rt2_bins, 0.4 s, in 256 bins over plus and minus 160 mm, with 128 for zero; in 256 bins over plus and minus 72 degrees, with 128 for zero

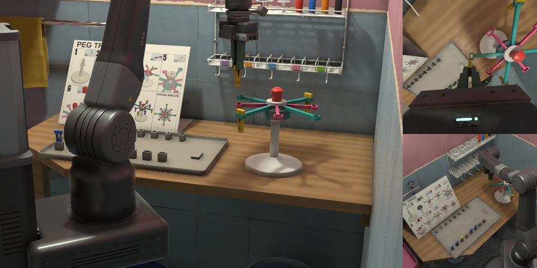R 537 235 269, 0 -4 -100, 25 -97 4, 7. Base. Camera -300 -1207 609, 43 85 -31, 90 -45 1

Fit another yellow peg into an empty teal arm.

0 135 125 115 128 128 128 255 128 128 128
